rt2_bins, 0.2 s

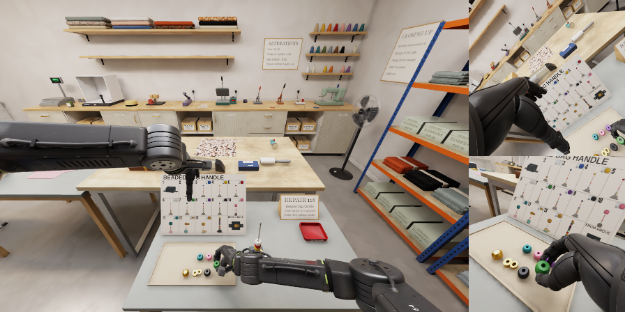R 451 56 72, -9 50 -86, 99 17 0, 20, tips 13 24 104, 20 56 105, 5 56 105, -8 35 47, -18 35 43. L 502 113 424, 0 0 -100, -100 0 0, 81, tips 13 10 103, 18 -89 104, 3 -90 105, -11 -90 102, -24 -88 86. Base. Camera 145 -1 735, 86 -2 -51, -2 -100 0

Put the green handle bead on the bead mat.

0 127 129 107 128 128 128 239 128 128 128 128 128 128 128 128 128 128 128 128 128 128 128 128 128 128 128 128 128 0 128 128 128 128 128 128 128 128 128 128 128 128 128 128 128 128 128 128
